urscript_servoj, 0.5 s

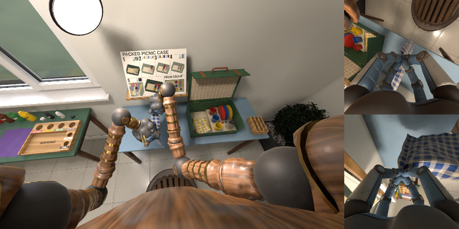R joints -67 22 52 115 0 -110 -120, 603 61 309, 23 36 -90, -71 70 11, 5, tips 0 -13 175, 11 1 173, 2 11 173, -8 -2 172. L joints -89 -18 69 140 45 -114 22, 398 64 309, -1 -43 -90, -90 40 -18, 2, tips 0 11 174, 11 -1 175, 2 -11 174, -9 1 173. Torso joints 555. Base. Camera 104 -7 1006, 53 -7 -84, -13 -99 0
servoj([-1.1639, 0.3823, 0.9064, 2.0125, 0.0063, -1.9253, -2.0901]) # right
rq_move(249) # right
set_thumb([0.000, -0.013, 0.175]) # right
set_index([0.011, 0.001, 0.173]) # right
set_middle([0.002, 0.011, 0.173]) # right
set_ring([-0.008, -0.002, 0.172]) # right
servoj([-1.5493, -0.3189, 1.2063, 2.4462, 0.7885, -1.9936, 0.3925]) # left
rq_move(252) # left
set_thumb([0.000, 0.011, 0.174]) # left
set_index([0.011, -0.001, 0.175]) # left
set_middle([0.002, -0.011, 0.174]) # left
set_ring([-0.009, 0.001, 0.173]) # left
set_torso([0.555])
set_base([0.000, 0.000, 0.0000])

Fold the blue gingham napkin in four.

servoj([-1.1615, 0.3328, 0.9226, 1.9933, 0.0562, -1.8780, -2.0941]) # right
rq_move(255) # right
set_thumb([0.000, 0.009, 0.160]) # right
set_index([-0.019, 0.000, 0.149]) # right
set_middle([0.000, -0.018, 0.150]) # right
set_ring([0.018, 0.000, 0.151]) # right
servoj([-1.5152, -0.3538, 1.1093, 2.4087, 0.7583, -1.9052, 0.3951]) # left
rq_move(255) # left
set_thumb([0.000, -0.010, 0.158]) # left
set_index([-0.023, 0.000, 0.147]) # left
set_middle([0.000, 0.021, 0.148]) # left
set_ring([0.022, 0.000, 0.148]) # left
set_base([0.000, 0.000, 0.0001])
